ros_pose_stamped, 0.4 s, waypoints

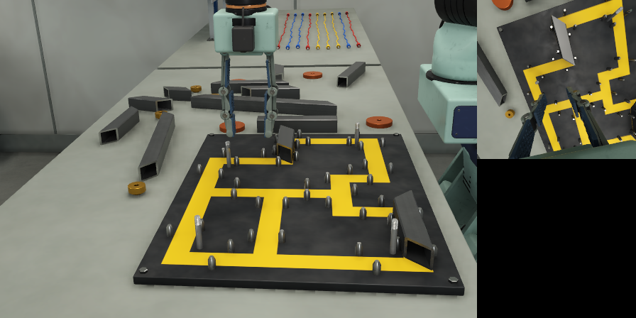R 426 218 956, 1 0 -100, -100 3 -1, 50. Base. Camera 322 1110 1251, 13 -92 -37, -99 -12 -5
pose: {position: {x: 0.4257, y: 0.2178, z: 0.9565}, orientation: {x: -0.698, y: 0.716, z: -0.003, w: 0.004}}
gripper: {position: 0.0496}
base: {forward: 0.0000, left: 0.0000, turn_left: 0.000}

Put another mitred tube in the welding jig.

pose: {position: {x: 0.5461, y: 0.1159, z: 0.9561}, orientation: {x: -0.694, y: 0.720, z: -0.010, w: 0.009}}
base: {forward: -0.0002, left: 0.0000, turn_left: 0.000}
